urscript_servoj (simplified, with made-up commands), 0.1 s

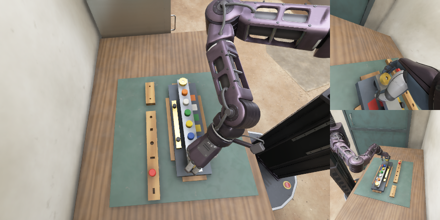R joints 72 66 -89 129 40 -66 70, 449 -196 81, 0 1 -100, 100 7 0, 49, tips 13 10 105, 20 69 105, 7 74 106, -8 34 55, -18 33 50. Torso joints 696. Base. Camera 574 -167 599, -24 -40 -89, -82 56 -3
servoj([1.2625, 1.1574, -1.5612, 2.2492, 0.7004, -1.1465, 1.2171])
rq_move(101)
set_thumb([0.013, 0.010, 0.105])
set_index([0.020, 0.069, 0.105])
set_middle([0.007, 0.074, 0.106])
set_ring([-0.008, 0.034, 0.055])
set_little([-0.018, 0.033, 0.050])
set_torso([0.696])
set_base([0.000, 0.000, 0.0000])

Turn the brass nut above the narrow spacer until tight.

servoj([1.2611, 1.1708, -1.5598, 2.2401, 0.7049, -1.1319, 1.2043])
rq_move(103)
set_thumb([0.013, 0.009, 0.105])
set_middle([0.005, 0.073, 0.106])
set_ring([-0.008, 0.034, 0.054])
set_base([0.000, 0.000, 0.0001])
